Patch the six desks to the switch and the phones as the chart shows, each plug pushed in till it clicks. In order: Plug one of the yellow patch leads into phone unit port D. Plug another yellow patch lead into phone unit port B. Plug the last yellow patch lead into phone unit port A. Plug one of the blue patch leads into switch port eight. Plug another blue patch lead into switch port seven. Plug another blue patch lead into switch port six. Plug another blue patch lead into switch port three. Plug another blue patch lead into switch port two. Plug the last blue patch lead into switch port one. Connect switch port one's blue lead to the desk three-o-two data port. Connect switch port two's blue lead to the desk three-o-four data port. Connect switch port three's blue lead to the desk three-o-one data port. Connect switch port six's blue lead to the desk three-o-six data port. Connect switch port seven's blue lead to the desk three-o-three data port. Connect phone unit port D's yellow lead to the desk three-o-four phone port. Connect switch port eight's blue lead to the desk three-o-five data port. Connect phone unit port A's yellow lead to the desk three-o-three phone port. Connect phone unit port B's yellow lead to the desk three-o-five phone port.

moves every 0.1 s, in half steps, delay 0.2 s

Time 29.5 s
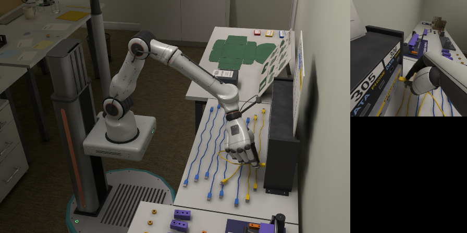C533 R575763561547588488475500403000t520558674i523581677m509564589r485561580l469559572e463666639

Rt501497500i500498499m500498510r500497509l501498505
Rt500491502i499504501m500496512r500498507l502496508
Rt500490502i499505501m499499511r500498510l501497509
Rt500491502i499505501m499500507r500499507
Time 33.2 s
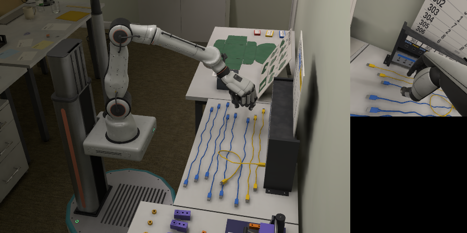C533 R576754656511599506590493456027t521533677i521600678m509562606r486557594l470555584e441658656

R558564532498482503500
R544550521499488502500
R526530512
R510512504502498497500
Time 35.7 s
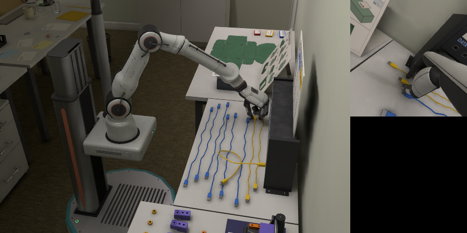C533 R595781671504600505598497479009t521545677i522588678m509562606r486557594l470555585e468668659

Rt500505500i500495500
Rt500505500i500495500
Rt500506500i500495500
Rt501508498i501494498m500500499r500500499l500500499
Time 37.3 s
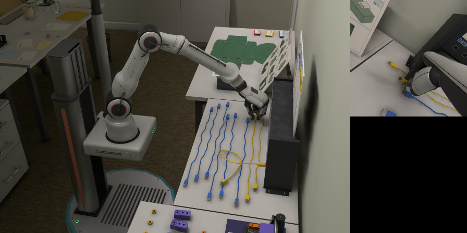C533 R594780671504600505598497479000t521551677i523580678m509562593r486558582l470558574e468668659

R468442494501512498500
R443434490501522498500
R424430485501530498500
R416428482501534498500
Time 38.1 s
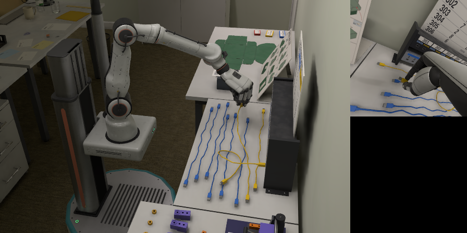C533 R572756666509599505586495448000t521551677i523580678m509564589r486560580l469559573e442659657

R437468443501536503500
R442478435501538503500
R449488427502538501500
R455494422502538501500
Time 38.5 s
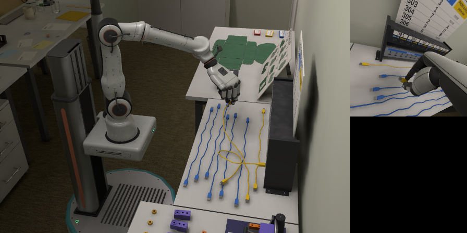C533 R558747655512599505568495427000t521551677i523580678m509564589r486560580l469559573e427657655

R456498416502538501500
R458500414500538500500
R458502414500538500500
R459500415500538500500
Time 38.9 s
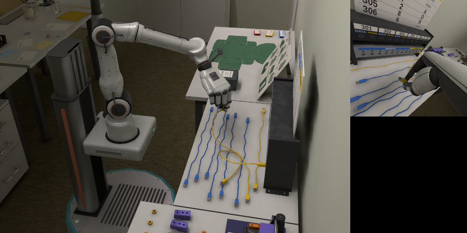C533 R548746638515599504545497411000t521551677i523580678m509564589r486560580l469559573e420658654

R465502414500540500500
R473508412500538500500
R491516406500538500500
R510524402500538500500
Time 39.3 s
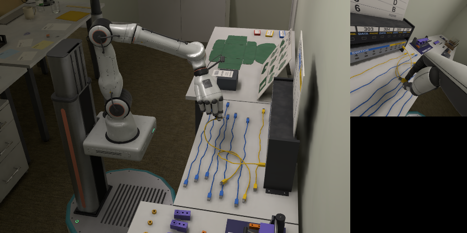C533 R540746620517599501519498402000t521551677i523580678m509564589r486560580l469559573e418658655

R529532405500534500500
R547540411500530500500
R559544419500526500500
R565544428498522499500
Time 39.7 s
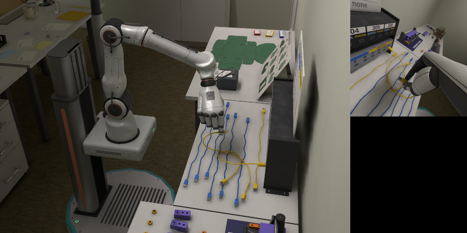C533 R544752600517599499493500400000t521551677i523580678m509564589r486560580l469559573e431657654

R561538437498516499500t504521493r500502499
R546528453498512499500
R528518471497508498500
hold
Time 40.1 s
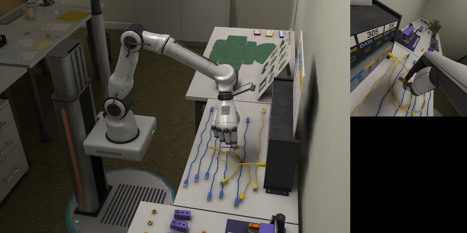C533 R557760585516599497479501402000t521551677i523580678m509564589r486561579l469559573e453662647

hold
hold
hold
R512500496
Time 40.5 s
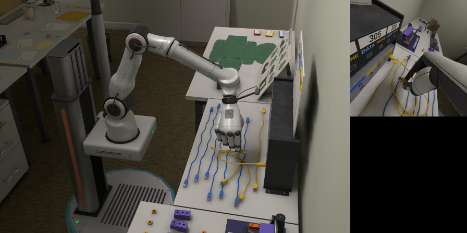C533 R559762583517599496476500403000t521551677i523580678m509564589r486561579l469559573e459664646

R529498492
R548498488
R559498485
R554500487501502498500
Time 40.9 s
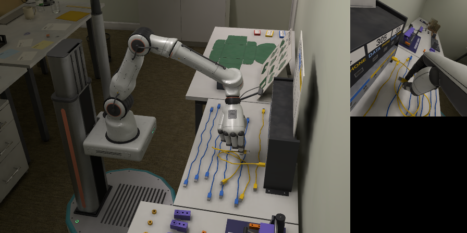C533 R564762581517599495476500403000t521551677i523580678m509564589r486561579l469559573e461665645

R534498491
R515496495
hold
hold
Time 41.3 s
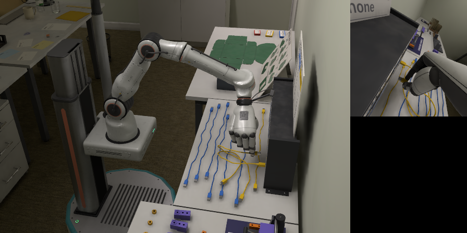C533 R574762579516599496475500403000t521551677i523580678m509564589r486561579l469559573e471670642

hold
R508498498
R517498496500498500500
R517500496
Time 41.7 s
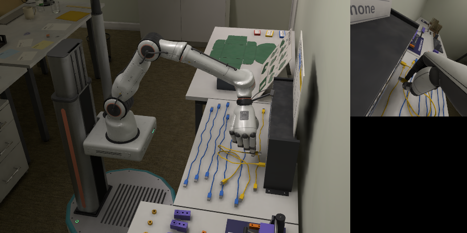C533 R574762579517598496475500403000t521551677i523580678m509564589r486561579l469559573e471670642

R515498495
R514498497
R511498498
R508498498
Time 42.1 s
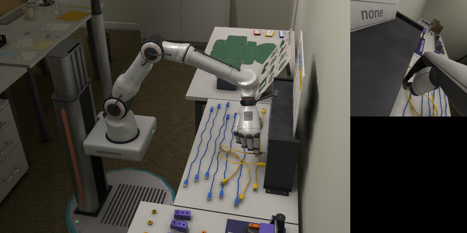C533 R578762578517599496476500403000t521551677i523580678m509564589r486561579l469559573e474672641

R507498497
hold
hold
hold
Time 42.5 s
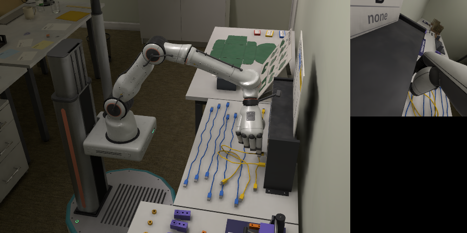C533 R580762577517599496476500403000t521551677i523580678m509564589r486561579l469559573e476673641

R503498499
R506498499
R506498499
R508498498
hold
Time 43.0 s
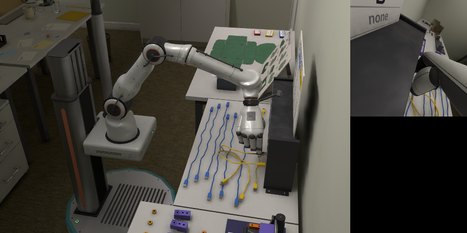C533 R580762577517599496476500403000t520551677i523580678m509564589r486561579l469559573e476674641

hold
hold
R500500500
Rt504516495i502485495
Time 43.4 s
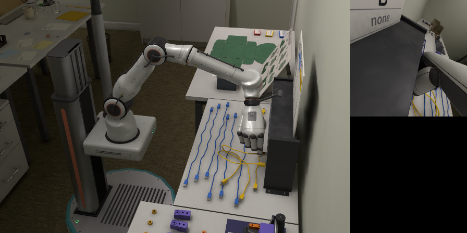C533 R581762577517599496476500403000t520551677i523580678m509564589r486561579l469559573e477674641

Rt501505499i501495499
Rt500499500i500501500
Rt500499500i500501500
R499500502t500498500i500502500
Rt501498500i500502500
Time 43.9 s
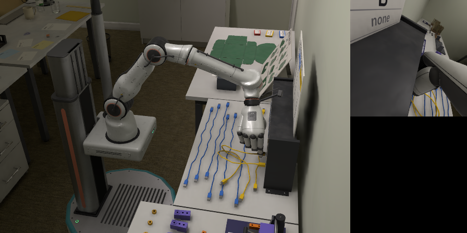C533 R581762577517598496476500403002t519549677i523582679m509564589r486561579l469559573e477674641

Rt501496499i499504499m500499502r500499502l500499502
Rt501498499i499504499m500500503l500500504
Rt501499500i499503500m500499510r500497508l500499505
Rm500499506r500498505l501497508
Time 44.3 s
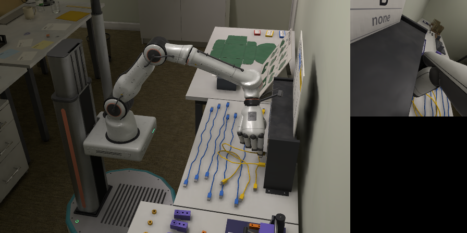C533 R582762577517598496476500403006t520546676i522584678m509563590r486561580l469559574e477674641

R498498499498500499500m499499510r500498509
R494498501497500493500m499500508r500499507l501499503
R489500502496500488500r500499506l501500503
R483502504496500481500
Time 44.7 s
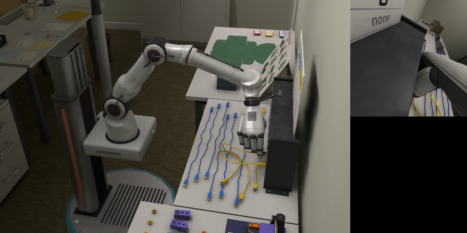C533 R582762577518598495476500403007t521546677i522587678m509561600r486558589l469556582e477674641

R480504506494500472500m500500501
R479504508493500470500
R479504508492500471500t500503500i500497500
R482504505495500478500t501505500i501494500
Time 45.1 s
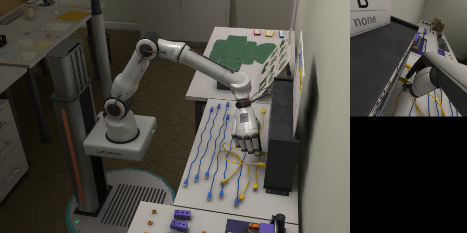C533 R579763578534594491476500403007t521546677i522587678m509562605r486557594l470556584e469669643

R488502504498500485500t501505500
Rt500505500i501494500
Rt500505500i501494500
R500498500500500500500t500505500i501494500
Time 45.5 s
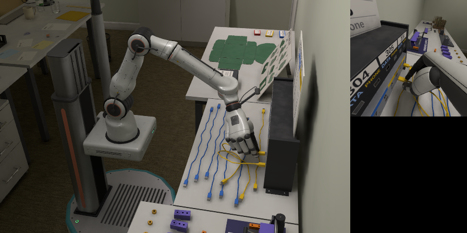C533 R577763579547587489477500403000t522551677i523581678m509562605r486557594l470556584e461665645

Rt500500499i500498499
Rt500509497i501489496m500500499r500500499l500500499
Rt502517495i503482494m500500495r500500496l501500496
Rt502523493i504477492
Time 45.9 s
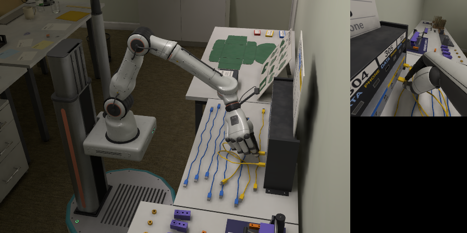C533 R577763579548587488476500403000t521553677i523579679m509562605r486557594l470556584e461665645

Rm500500495r500500496l501501496
Rm500500496r500500496l501501497
Ri504477491m500500496r500500496l501501497
R501498498m500500496r500501496l500501497
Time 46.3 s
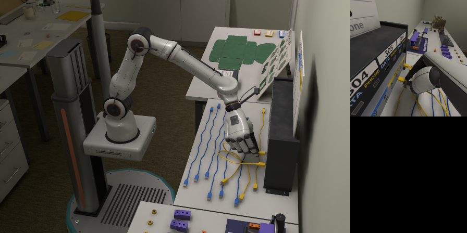C533 R577763579548587488476500403000t522555677i523577679m509562599r486557589l470556579e461665645

R504496498m500500496r500501496l500501497
R507496500m500500496r499501496l500501497
R512498500m500500496r499501496l500501497
R514498500m500501496
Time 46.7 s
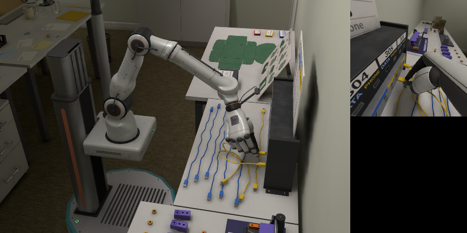C533 R577763578547587488476500403000t521555677i523577679m509562594r486558584l470558575e461665645

R517496499r500502498l500501498
R519496500
R521498501
R518498502m500501499r499502499
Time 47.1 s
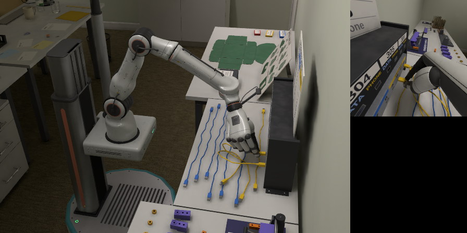C533 R578763578547588488476500403000t520556677i523578679m509563590r486559580l469559573e462665645

hold
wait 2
R506498502
R499498502
R499498502t503514495i503484494m500500503r500499502l501499502
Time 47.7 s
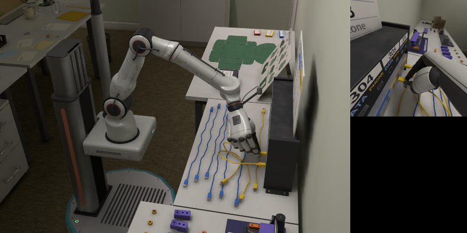C533 R579763578547587488475500403000t520556677i523578679m509564589r485561580l469559572e463666645

Rt502502498i501497497m500499505r500499505l501498504
Rt501493500i500506499m500498513r501496510l501497510
Rt500492500i499507499m500499508r500498511l501498506
Rt500492501i499507500l500499503
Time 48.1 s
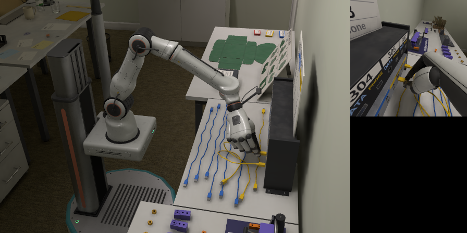C533 R579763578547587488476500403000t521555676i523578679m509564592r486560582l469558574e462665645

Rt500497500i499505500m500500503r500500503l500500502
Ri499502500m500500503r500500502
Rt500501500m500500503l501500502
Ri500499500m500500502l501500502
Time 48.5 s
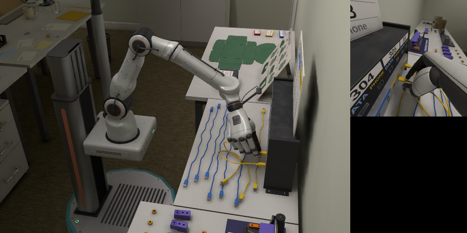C533 R579763578548587488477500403006t521547677i522585678m509563601r486557592l469556581e462665645

hold
Rm500499502l500499502
hold
R496494500
R487480501l501500500
R477464507t500496500i499504500
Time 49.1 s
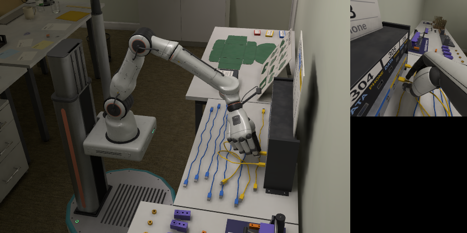C533 R579763578548587488477500403005t521548677i522585678m509562606r486557594l469555584e462665645

R454450516t500491500i499509500
R439444530t500486500i499514500
R435460558
R440480583
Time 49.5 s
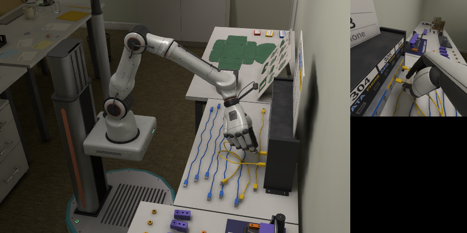C533 R574756580548587488477500403010t521544677i522589678m509562606r486557594l470555584e455662647

R449496595
R457500601501500503500
R467502607
R480502610
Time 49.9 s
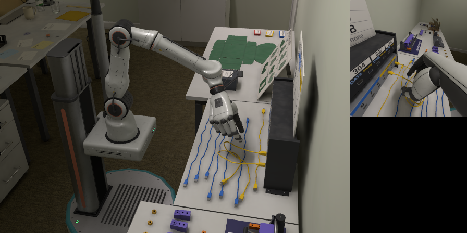C533 R561750596548587488476499403026t521534677i521600678m509562606r486557594l470555584e439658653

R498504612502500504500
R515504611
R529504608
R538504605
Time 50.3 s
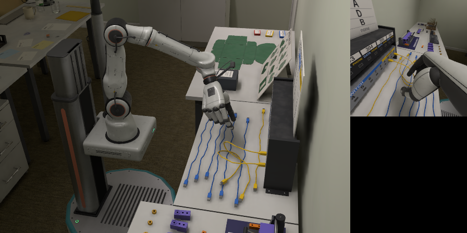C533 R556751619547587487476499403026t521533677i521600678m509562606r486557594l470555584e435658655

R543504603
R543504603t500503500i500499500
R545504604t500509500i500493500
R544504602502500501500t500512500i500489500
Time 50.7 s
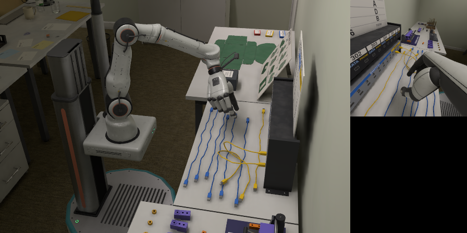C533 R564751642547588487475499403026t521533677i521600678m509562606r486557594l470555584e445659659

R544504602t500512500i500489500
R546506603t500509500i501489500
R554512598503498499500t501504499i501496499m499500499r500500499
R561522586t501500500i500499500m499500500r500499500
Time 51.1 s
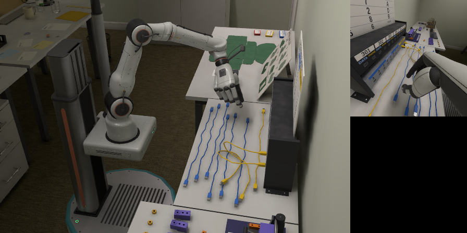C533 R573752664546588486474498403010t521545677i521590678m509562606r486557594l470555584e458664668

R570536568t500500499i500499500r500499500
R579550555t500508498i501492498m500500497r500500498l500501498
R583560536t500501500i500500501m501500500r500501500l500500501
R584562525t500501500i500499500l500500501
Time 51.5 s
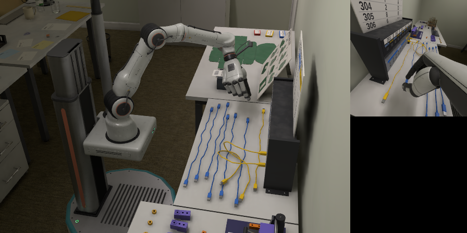C533 R586757683545588487474499403004t522548676i522585678m509562606r486557594l470555584e473674679

R567552514t501506498i501493498m500500498r500501497l500500498
R547536508t500499500i500498499m499500500r500499500l501500500
R523516505t500506499i501494498m499500498r500500498l501500498
Rt501510497i502490497m500500495r500500496l501501496
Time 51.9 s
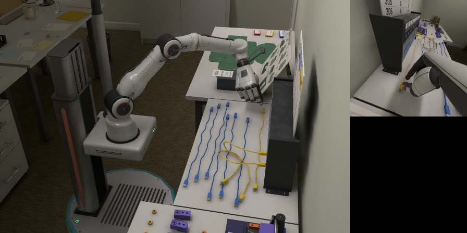C533 R603769689545589487474499403000t522552675i523580677m509562605r486558593l470556584e488690686

R498498499501500498500t501515495i502487495m500500495r500500496l501501496
Rt499493502i498508503m500500503r500500503l500500503
Rm500500503r500500503l500499502
R501500498t499495503i499506503m500500505r500500504l500499504
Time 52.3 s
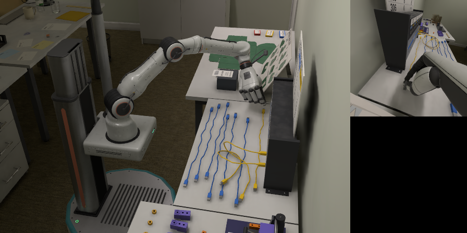C533 R606772690545588487474499403000t522558674i524574675m509562600r486557589l470556580e491693687

R504506498t500500501i500501500
R509512496t501509498i501491497m500500499r500500499l500500499
R512516496t500504499i500497499m500500501r500500501l500500501
R512516496503498499500t501509497i501492498m500500498r500501498l500501498
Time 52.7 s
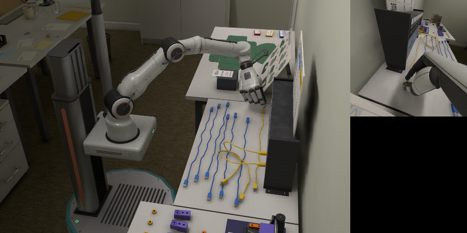C533 R607772689545588487474499403000t521552677i523581678m509562605r486557593l470555584e491694687

R507518497t501513496i502488496m500500495r500500496l501501496
R504516498t502516494i503484494m500500495l501501496
R501514498t499495502i499505502m500500503r500500503l500499503
R499512497m500500503r500500503l500499504
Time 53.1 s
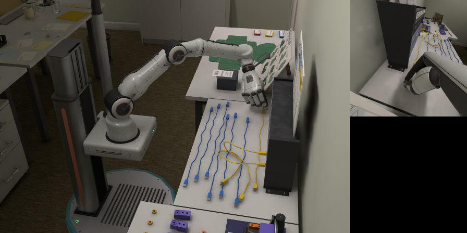C533 R610777689545588489475500403000t522558675i524575676m509562602r486557591l470556582e493697687

Rm500500503r499500503l500500503
Rt500497500m500500502r499500501l500500501
R498498499i500501500
Rr500500501
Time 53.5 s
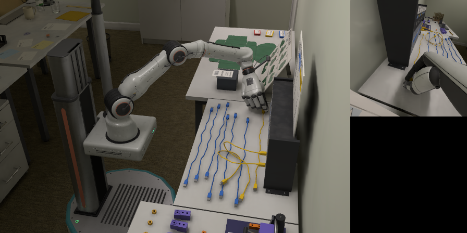C533 R610780689546588489475500403000t521554677i523579678m509562603r486557592l470555584e494698687

Rl501500500
hold
R497496498t500501500
hold
hold
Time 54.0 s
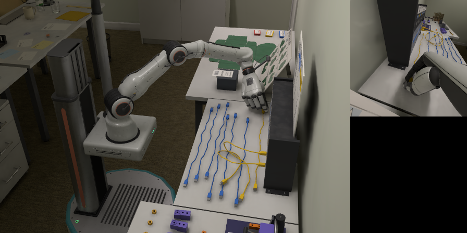C533 R610780689546588489475500403000t521553676i523580678m509562605r486557594l470555585e494698687

hold
R491500499500506500500
R482502503498512499500
R474500507498516499500
R473496509500518500500
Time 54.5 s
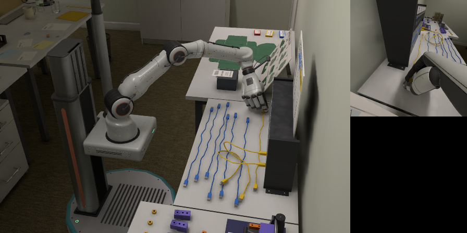C533 R609780689545588488474500404000t521554676i523580678m509562605r486557594l470555585e494698687

R482482505500514500500
R493470500500508500500
R501464498
R502468497
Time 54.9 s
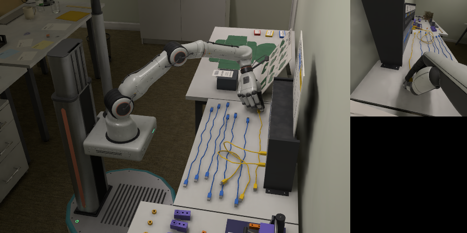C533 R605779690544588482463500407000t521554676i523580678m509562605r486557594l470555585e495700689

R502480497
hold
hold
hold
